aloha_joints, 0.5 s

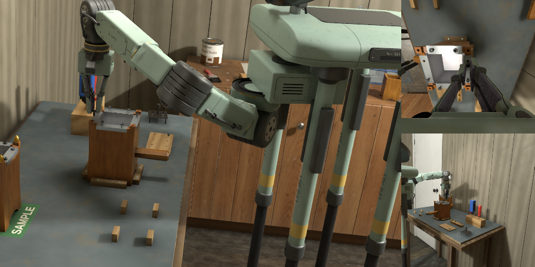R joints -47 116 69 106 59 101 -141, 633 -97 224, 0 0 -100, 97 -26 0, 8. Torso joints 619. Base. Camera 743 1423 816, -24 -89 -39, -97 21 10
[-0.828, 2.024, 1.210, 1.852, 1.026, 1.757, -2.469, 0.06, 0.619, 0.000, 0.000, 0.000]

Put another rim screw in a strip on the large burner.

[-0.830, 2.016, 1.222, 1.869, 1.035, 1.742, -2.473, 0.00, 0.619, 0.000, 0.000, 0.000]
